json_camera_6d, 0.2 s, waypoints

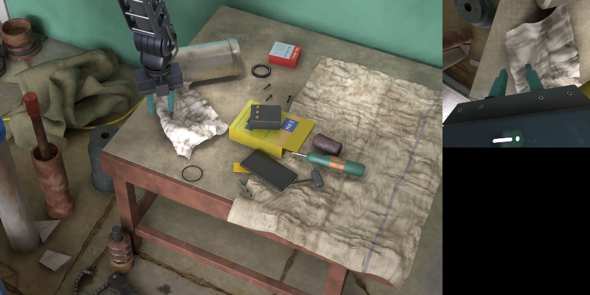R -153 -103 1734, 0 68 74, 96 -21 19, 38. Camera 1246, 0 -68 -74
{"arm": {"position": [-0.153, -0.103, 1.734], "rotation": [-0.282, -0.708, 0.647, 0.959, -0.207, 0.192], "gripper": 0.038}}

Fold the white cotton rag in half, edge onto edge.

{"arm": {"position": [-0.154, -0.092, 1.746], "rotation": [-0.282, -0.709, 0.647, 0.959, -0.207, 0.192], "gripper": 0.038}}
